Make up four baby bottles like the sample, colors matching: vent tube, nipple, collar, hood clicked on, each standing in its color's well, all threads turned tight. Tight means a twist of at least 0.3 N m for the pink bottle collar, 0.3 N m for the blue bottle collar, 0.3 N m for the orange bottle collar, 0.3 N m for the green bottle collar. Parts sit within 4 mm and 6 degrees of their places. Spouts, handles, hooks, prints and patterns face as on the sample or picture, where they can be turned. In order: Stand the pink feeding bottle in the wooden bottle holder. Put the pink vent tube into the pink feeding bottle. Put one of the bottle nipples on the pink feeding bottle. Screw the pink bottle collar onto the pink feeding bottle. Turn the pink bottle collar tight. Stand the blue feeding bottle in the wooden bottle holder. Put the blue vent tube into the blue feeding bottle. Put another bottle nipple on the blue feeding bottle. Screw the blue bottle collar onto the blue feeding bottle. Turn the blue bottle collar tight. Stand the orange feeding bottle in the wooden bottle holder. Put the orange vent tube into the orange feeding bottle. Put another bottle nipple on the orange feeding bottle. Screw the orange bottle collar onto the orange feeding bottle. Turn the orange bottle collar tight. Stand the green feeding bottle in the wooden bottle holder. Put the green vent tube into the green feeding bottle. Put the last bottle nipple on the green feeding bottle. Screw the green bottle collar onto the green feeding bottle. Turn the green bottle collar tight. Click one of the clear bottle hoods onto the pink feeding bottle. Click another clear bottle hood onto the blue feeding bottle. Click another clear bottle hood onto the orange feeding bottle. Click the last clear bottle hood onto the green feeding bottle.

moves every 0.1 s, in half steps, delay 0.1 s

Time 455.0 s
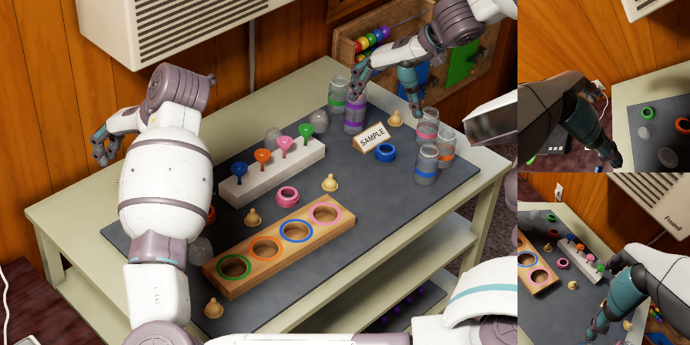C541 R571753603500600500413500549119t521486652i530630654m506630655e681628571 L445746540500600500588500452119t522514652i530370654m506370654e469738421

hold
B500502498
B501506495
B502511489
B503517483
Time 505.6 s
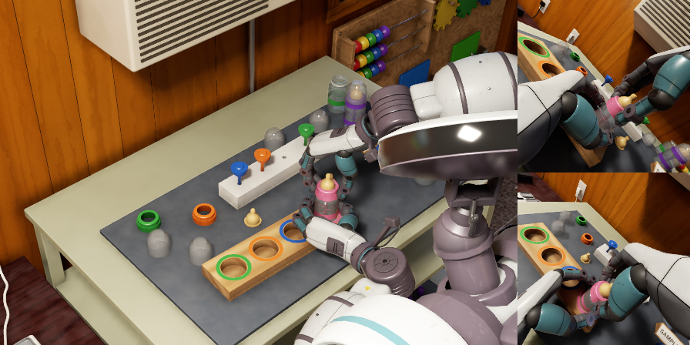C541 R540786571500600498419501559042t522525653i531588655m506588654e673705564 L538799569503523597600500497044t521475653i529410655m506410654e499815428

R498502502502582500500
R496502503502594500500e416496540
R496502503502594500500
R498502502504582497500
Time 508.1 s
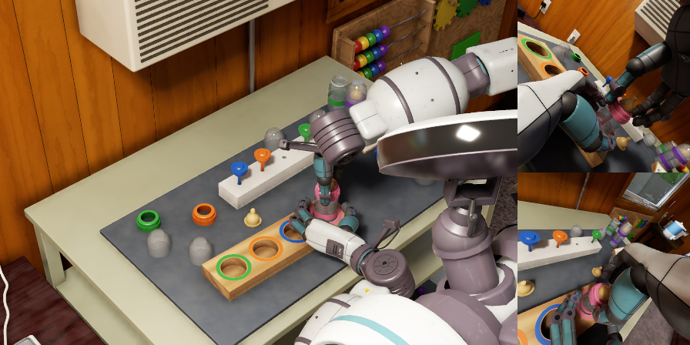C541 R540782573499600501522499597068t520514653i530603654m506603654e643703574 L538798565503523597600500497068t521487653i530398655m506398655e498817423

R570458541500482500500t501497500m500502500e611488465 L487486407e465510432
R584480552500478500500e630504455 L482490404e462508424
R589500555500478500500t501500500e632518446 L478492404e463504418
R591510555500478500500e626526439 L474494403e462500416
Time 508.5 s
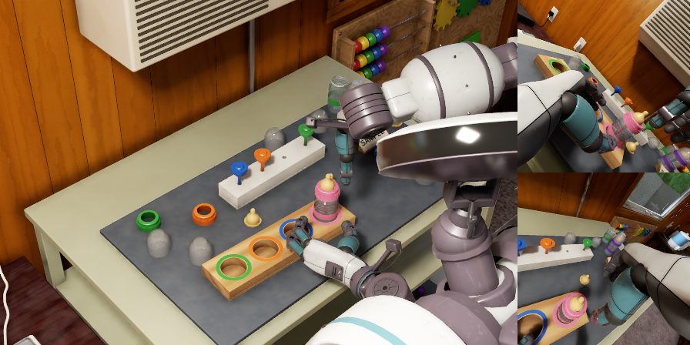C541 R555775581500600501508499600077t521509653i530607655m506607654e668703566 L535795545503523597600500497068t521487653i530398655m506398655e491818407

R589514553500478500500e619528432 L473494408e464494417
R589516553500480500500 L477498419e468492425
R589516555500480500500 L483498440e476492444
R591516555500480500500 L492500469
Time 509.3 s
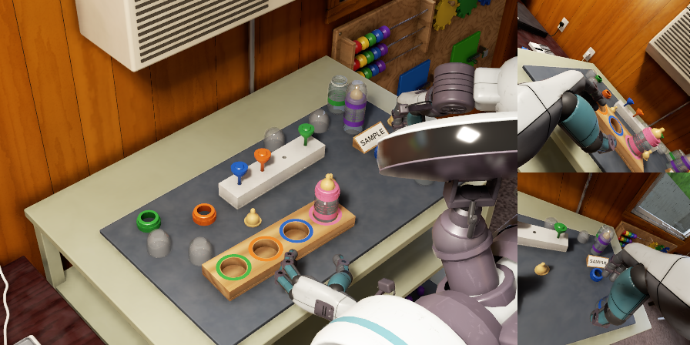C541 R591781603500600499477500597077t521509653i530607655m506607654e706713537 L529794525503523597600500497068t521487653i530398655m506398655e484817391

R556510533502486502500e534514456
R530506518e517512476
hold
hold
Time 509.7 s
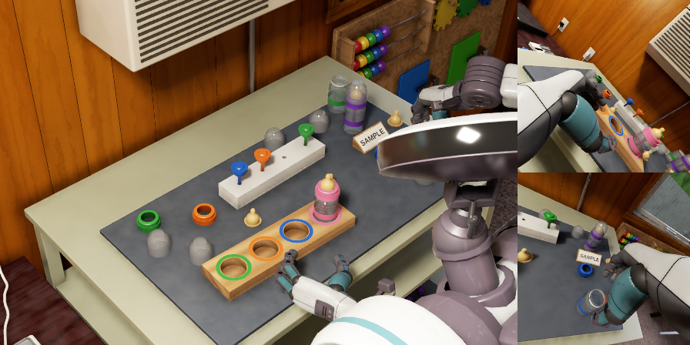C541 R601783609499600500469500595077t521509653i530607655m506607654e711715532 L529794525503523597600500497068t521487653i530398655m506398655e484817391

hold
hold
R500526498m500499500
R498554498t500504500i500496500m500496500
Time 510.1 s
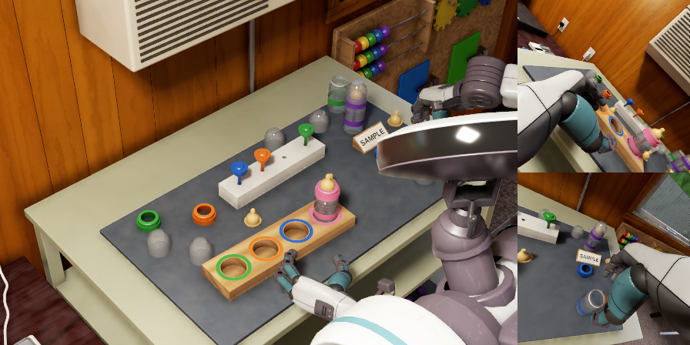C541 R600783609499600500470499595077t521509653i530607655m506607654e711715532 L529794525503523597600500497068t521487653i530398655m506398655e484817391

R498566498m500495500
R498556500498500500500t500504500i500496500m500495500
R500538500t500504500i500496500m500495500
R502522500t500504500i500496500m500495500
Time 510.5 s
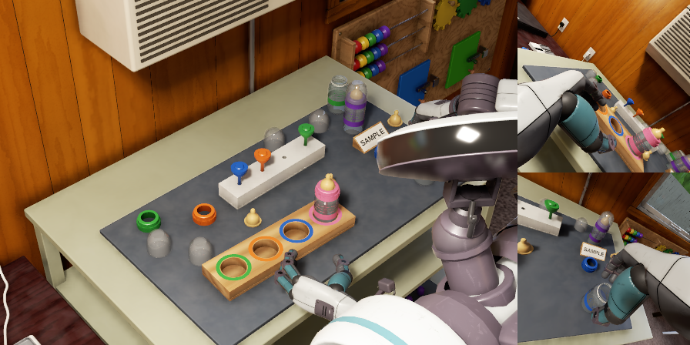C541 R600795609499600499470500595068t521513653i529602655m506601654e709714534 L529794525503523597600500497068t521487653i530398655m506398655e484817391

Rt500504500i500495500m500495500
Rt500504500i500495500m500495500
Rt500504500i500495500m500495500
Rt500504500i500495500m500495500
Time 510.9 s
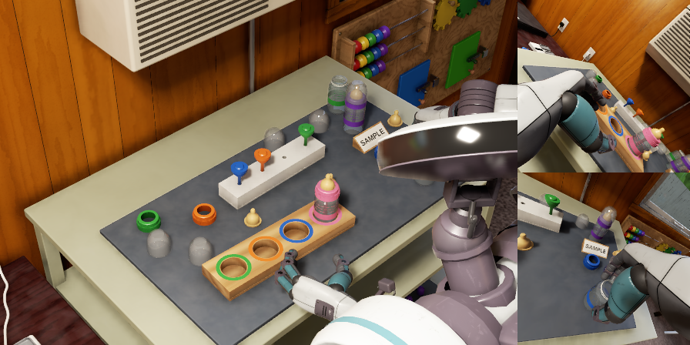C541 R600797609499600499470500595057t521518653i529596655m506595654e709714534 L529794525503523597600500497068t521487653i530398655m506398655e484817391

Rt500504500i500494500m500495500
Rt500504500i500494500m500495500
Rt500504500i500494500m500496500
R500496500t500499500i500494500m499500500
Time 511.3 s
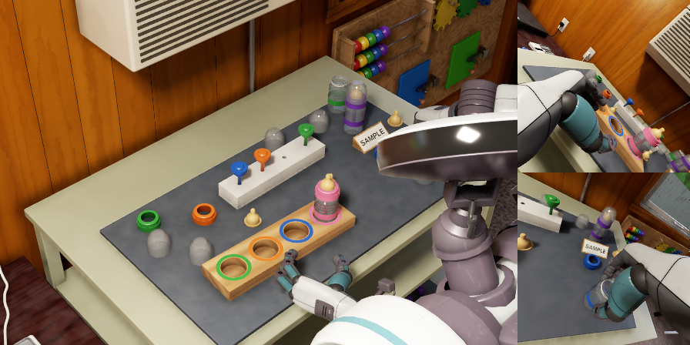C541 R600797609499600499470500595047t522522654i529589655m506589654e709714534 L529794525503523597600500497068t521487653i530398655m506398655e484817391

R498470500500498500500t500503500i500498500
R496438499500496500500t500506499i500498499m500499500
R488412492500492500500t500508499e508506488
R478400484500490500500i500496499m500497500 L500500498
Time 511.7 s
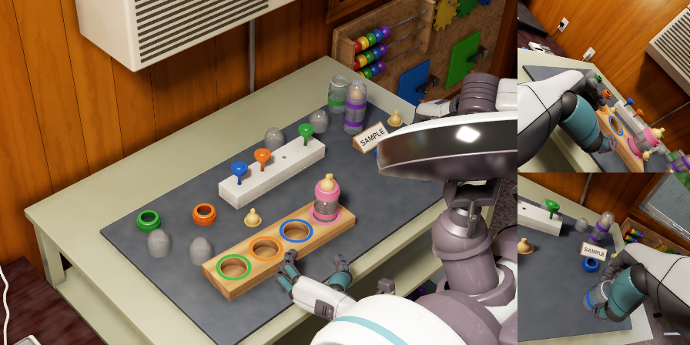C541 R600789608499600500468500595046t521522653i529589655m506589655e711714532 L529794525503523597600500497068t521487653i530398655m506398655e484817391

R460404476500490500500i500495499
R446416464500490498500t501506499m500497499
R429434455500490498500
R418450450500490500500
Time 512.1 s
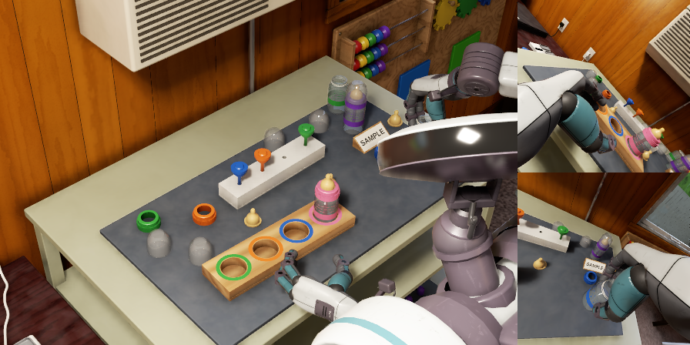C541 R591770602499600500461500592045t521523653i530588655m506588655e708713536 L529794525503523597600500497068t521487653i530398655m506398655e484817391

R413464445498490500500
R411470443498490500500
R408474441500490500500
R408476441500490500500e436470556 Le500498500
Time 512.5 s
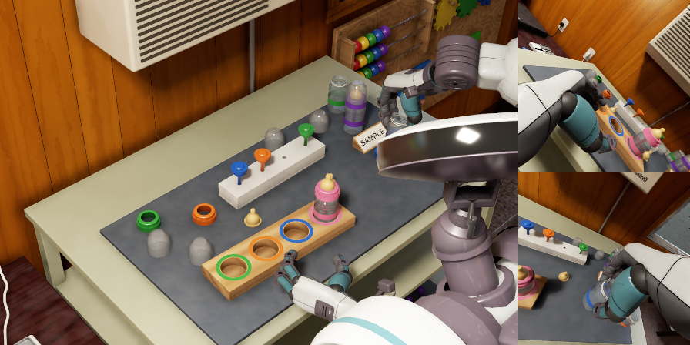C541 R573762591499600500455500589045t522523653i530588655m506588654e697709547 L529794525503523597600500497068t521487653i530398655m506398655e484817391

R410476441498490500500
R410472441498490500500
R410476441500490500500
R411476443500490500500e414462550
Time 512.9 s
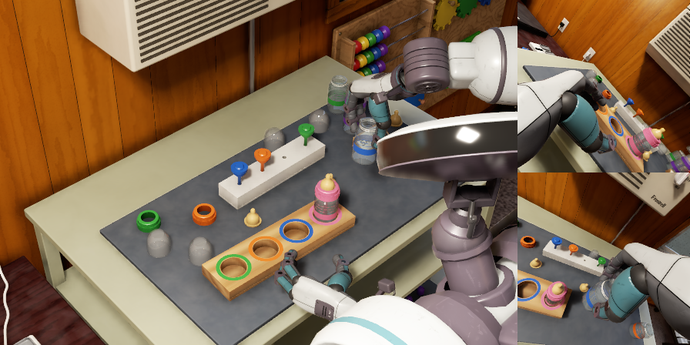C541 R554757579500600500449500586045t522523653i530588655m506588654e682702558 L529794525503523597600500497068t521487653i530398655m506398655e484817391

R410478441498488500500
R410482441498488500500
R410500441500490500500
R415526446500490500500
